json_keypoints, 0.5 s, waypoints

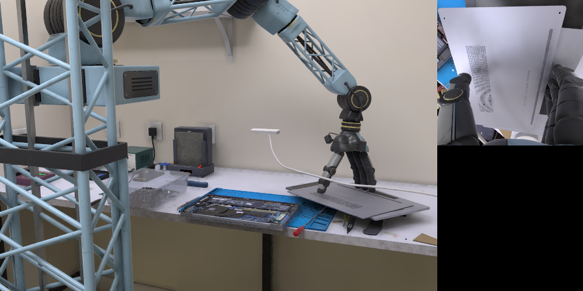R 680 -483 75, -7 6 -100, 79 -61 -9, 152, tips 0 -93 175, 30 91 178, 0 91 178, -30 91 178. Camera -780 -683 458, 90 39 -17, 40 -92 -1
{"arm": {"points": [688.5, -489.8, 194.3, 612.4, -430.4, 82.5, 747.9, -535.8, 67.1], "thumb": [0.0, -92.6, 175.5], "index": [30.3, 91.0, 177.9], "middle": [0.0, 90.6, 178.0], "ring": [-30.3, 91.1, 177.9]}}

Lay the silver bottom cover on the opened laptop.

{"arm": {"points": [688.7, -491.0, 231.7, 620.4, -440.0, 115.1, 749.5, -535.2, 108.4], "thumb": [0.0, -81.2, 175.7], "index": [30.3, 80.1, 178.2], "middle": [0.0, 79.9, 178.2], "ring": [-30.3, 90.6, 178.5]}}
